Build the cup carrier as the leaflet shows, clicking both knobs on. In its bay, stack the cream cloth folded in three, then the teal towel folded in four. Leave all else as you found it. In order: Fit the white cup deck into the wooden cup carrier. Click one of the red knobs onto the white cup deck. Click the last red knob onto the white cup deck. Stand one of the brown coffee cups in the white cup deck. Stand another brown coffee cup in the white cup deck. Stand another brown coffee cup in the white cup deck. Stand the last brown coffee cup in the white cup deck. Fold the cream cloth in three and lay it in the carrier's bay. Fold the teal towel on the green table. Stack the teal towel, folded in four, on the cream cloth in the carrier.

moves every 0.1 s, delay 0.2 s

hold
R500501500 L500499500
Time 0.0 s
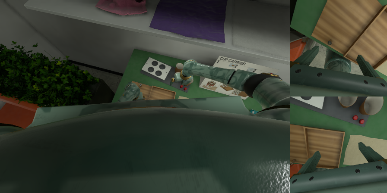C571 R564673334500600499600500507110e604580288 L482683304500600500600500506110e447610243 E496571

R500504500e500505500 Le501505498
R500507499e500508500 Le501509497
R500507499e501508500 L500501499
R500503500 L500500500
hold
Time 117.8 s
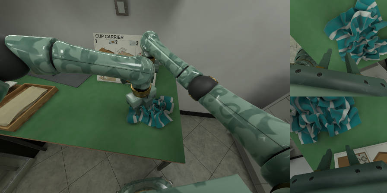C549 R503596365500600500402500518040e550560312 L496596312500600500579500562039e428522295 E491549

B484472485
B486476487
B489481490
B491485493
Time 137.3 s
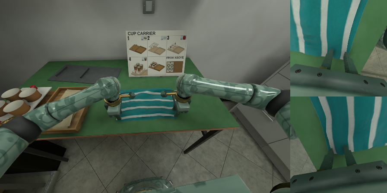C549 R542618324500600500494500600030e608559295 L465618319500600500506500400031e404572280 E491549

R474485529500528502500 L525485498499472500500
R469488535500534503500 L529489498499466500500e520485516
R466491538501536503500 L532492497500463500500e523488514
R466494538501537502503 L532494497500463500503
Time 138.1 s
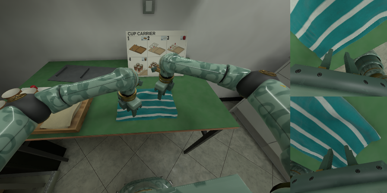C549 R521608347497600502565500576033e586552310 L484608317499600500574501433034e417559291 E491549

R471492534503533501500 L528493498500468500500e524488508
R470492535503533501500 L529492498500467499500e525486507
R474493530503528501500 L524494498500471499500e521487505
R481495522502521501500 L517495498500479500500e515491503
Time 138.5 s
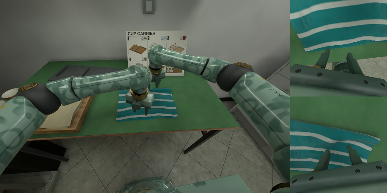C549 R509605361497600506593500537049e569548315 L495605316499600500597501474049e426553295 E491549

R490498512502511500500 L510497498500489500500
R497499504
hold
hold
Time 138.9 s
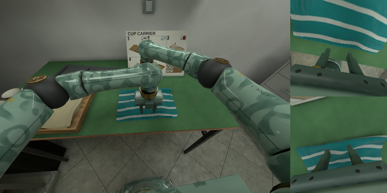C549 R501603371499600509600500507049e553546315 L503604316499600500600501506049e433548297 E491549

R500506500 L500506499
R500514500 L500513498
R500523500 L500522498
R500528500 L500528498
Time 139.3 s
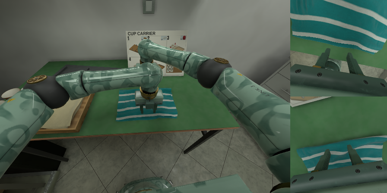C549 R501604371499600510600500507049e553546315 L503604316500600500600500506049e433549297 E491549

R500529500 L500529498
R500525500 L500526499
R500518500 L500518500
R500511500 L500511499
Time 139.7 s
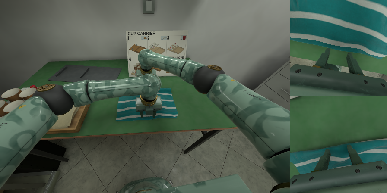C549 R501615371500600510600500507049e551552314 L503615315500600499600500506049e434556295 E491549

R500506500 L499505499
R502505500
L500500501
hold
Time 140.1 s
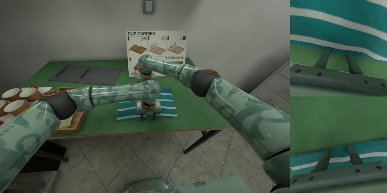C549 R501620372499599510600501507050e550555314 L503621315500600500600500506049e434560295 E491549

hold
hold
hold
R500501499 L500501499
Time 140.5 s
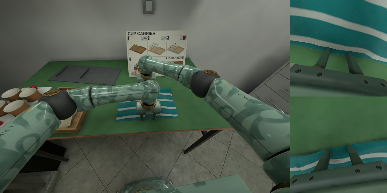C549 R501621372499599510600500507049e550555314 L503621315500600500600500506049e434560294 E491549

R500502499 L500502499
R500503500 L500503499
R500503500 L500504499
R500504500
L500503499
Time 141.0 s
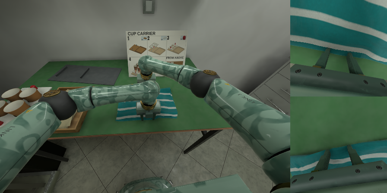C549 R501621372499599510600500507049e550555314 L503621315500600500600500506049e434560295 E491549

hold
hold
R500503500500501500492 L500503499500500500492
hold
R500503500500500500492 L500503500500499500492
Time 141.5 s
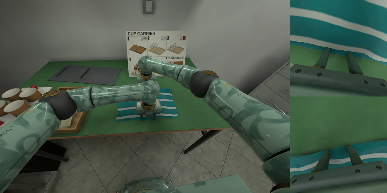C549 R501621372500599510600500507049e549556314 L503621315500600500600500506047e434560295 E491549

hold
R501503500500500500492 L500503500499500500492
hold
R501504500500500500492 L500503500500500500492
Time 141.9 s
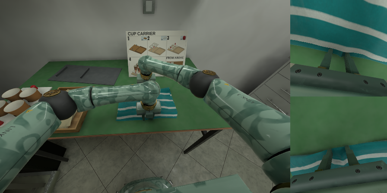C549 R501621372499599510600500507030e549556314 L503621315500600501600500506027e434560295 E491549

hold
R501504500500500500492 L500503500500500500492
hold
R501504500500500500494 L499503500499500500495
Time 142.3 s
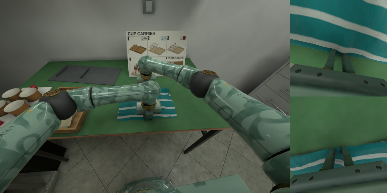C549 R501621372499599510600500507015e550556314 L503621315500600501600500506013e434560295 E491549

hold
R502504500500501499496 L499503500500500500497
hold
hold
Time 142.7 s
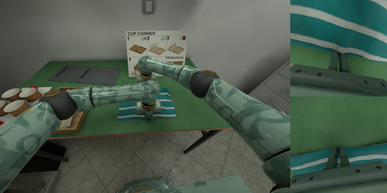C549 R501621372499599510600501507007e550556314 L503621315500600500600500506003e434560295 E491549

hold
R501504500500500500497 L498503500499500500497
hold
hold
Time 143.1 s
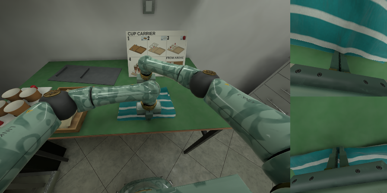C549 R501621372499599510600500506006e550556314 L503621315500600501600500506002e434560295 E491549

L498503500500499501500
R501503500
R501499500 L499499500
R501494500 L498493500
R499482500 L497482500500501500500
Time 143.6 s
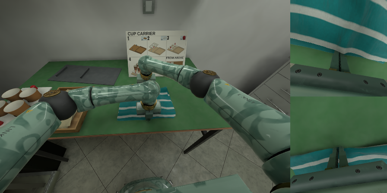C549 R501621372499599510600500506005e550556314 L503621315500600500600500506002e434560295 E491549

R497470499500501501500 L494471500500502501500
R494461500500503503500 L489462500500503502500
R492458500500504504500 L483457501500504503500
R489455500500505504500 L479454503501505504500
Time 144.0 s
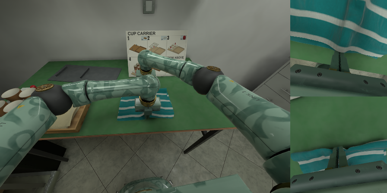C549 R500612371498599510600501505005e551552314 L501612315499600500600501505002e432555296 E491549

R487453500500506504500 L477453503501506505500e486465500
R486454500499506505500 L475454502501506506500e486466498
R485456500500507506500 L472456503501507506500
R481464500500508508500 L465463504501509507500
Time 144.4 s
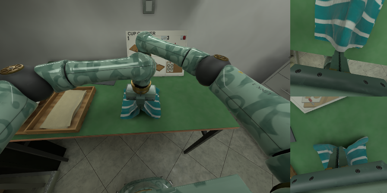C549 R495593372493599511600507497005e551544315 L492593317493600502600507497002e427541297 E491549

R477471501500510509500 L457471506501511509500
R473478501500512510500 L449478507502512511500
R470481501501514511500 L445482508502514511500e468488487
R469483502501514512500 L443483508502514512500e466493485
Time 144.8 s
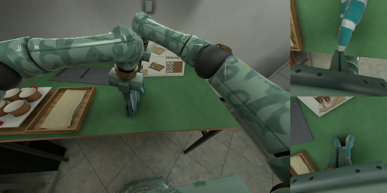C549 R487579372483598512597519484004e547536315 L477579319483598506597518484002e418528294 E491549

R470483502500514512500 L443484508502514512500e468495484
R471483502500513512500 L445484508503514512500
R473485501501512511500 L449486507503513511500
R479488501501509509492 L461489506502510509500
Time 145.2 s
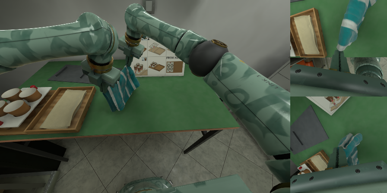C549 R474572373470594517587534465004e541533314 L453572322470594514588533466002e405524288 E491549

R487492501500506506500 L474492504501506506500e486494489
R495496501500503503500 L488496502e494494494
L496498500500501501500e497497497
R500499499 Le501498500
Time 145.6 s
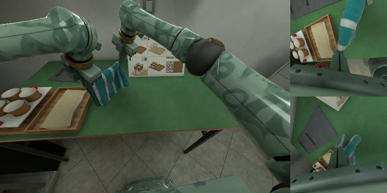C549 R466568374462590521578543455002e538532313 L439568325463590521579543456002e395522281 E491549

hold
hold
hold
hold
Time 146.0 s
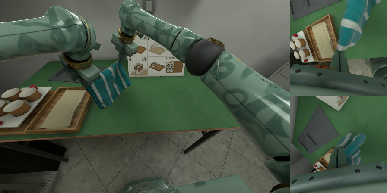C549 R466568374462590521578544455002e538532313 L438568325462590521579543456002e394521280 E491549

hold
hold
hold
hold
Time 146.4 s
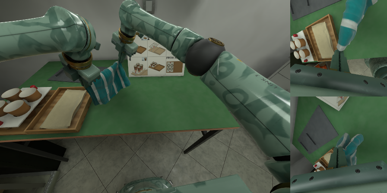C549 R466568374462590521578544456002e538532313 L438568325462590521579543456002e394521280 E491549

hold
hold
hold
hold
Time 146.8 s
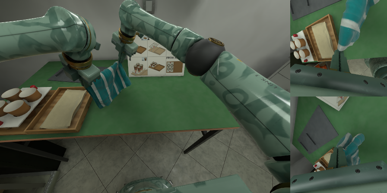C549 R466568374462590521578544456002e538532313 L438568325462590521579543456002e394521280 E491549

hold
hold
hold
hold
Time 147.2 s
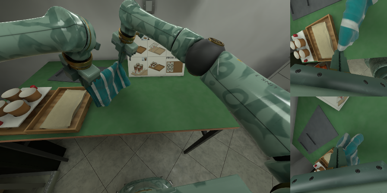C549 R466568374462590521578544456002e538532313 L438568325462590521579543456002e394521280 E491549

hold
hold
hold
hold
